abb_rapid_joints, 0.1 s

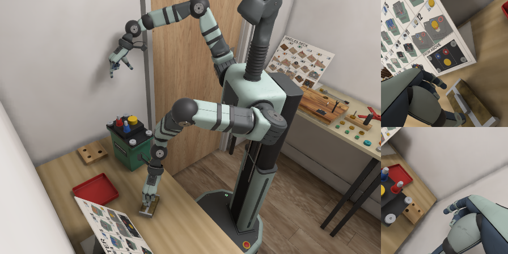R joints 158 14 -12 91 -20 -35 -28, 560 -276 401, -1 -1 -100, 90 44 -1, 68, tips 9 -23 97, 12 79 106, 6 37 62, -8 34 55. L joints 108 -6 30 95 62 0 67, 495 175 71, 0 0 -100, -45 -89 0, 35, tips 13 -7 105, 13 -72 105, 5 -37 63, -9 -34 56. Torso joints 829. Base. Camera 522 793 974, -21 -73 -65, -97 23 6
T_ROB_R: MoveAbsJ [158.1,13.5,-11.8,91.5,-20.1,-34.9,-28.4], vmax, fine, tool0;
T_ROB_R: g_MoveTo 68.0;
T_ROB_R: Set_thumb [9.3,-23.0,97.4];
T_ROB_R: Set_index [12.4,78.6,105.6];
T_ROB_R: Set_middle [5.6,36.6,62.4];
T_ROB_R: Set_ring [-8.2,33.7,55.0];
T_ROB_L: MoveAbsJ [108.2,-5.6,30.1,94.5,62.3,-0.1,66.8], vmax, fine, tool0;
T_ROB_L: g_MoveTo 34.6;
T_ROB_L: Set_thumb [12.9,-7.2,104.9];
T_ROB_L: Set_index [13.0,-72.3,105.3];
T_ROB_L: Set_middle [5.5,-36.5,62.7];
T_ROB_L: Set_ring [-8.6,-34.0,55.8];
Set_torso [829.5];
Set_base [0.0,0.0,0.0];

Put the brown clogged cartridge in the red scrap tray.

T_ROB_R: g_MoveTo 67.7;
T_ROB_R: Set_thumb [9.1,-23.5,97.5];
T_ROB_R: Set_index [12.3,78.8,105.6];
T_ROB_R: Set_middle [5.2,37.0,61.8];
T_ROB_R: Set_ring [-8.2,33.6,54.5];
T_ROB_L: MoveAbsJ [104.8,-6.5,28.9,91.8,61.5,1.1,67.0], vmax, fine, tool0;
T_ROB_L: Set_thumb [12.9,-6.9,104.9];
T_ROB_L: Set_index [13.2,-71.6,105.6];
T_ROB_L: Set_middle [4.7,-36.5,62.2];
T_ROB_L: Set_ring [-8.6,-34.0,56.1];
Set_base [0.0,0.1,0.0];
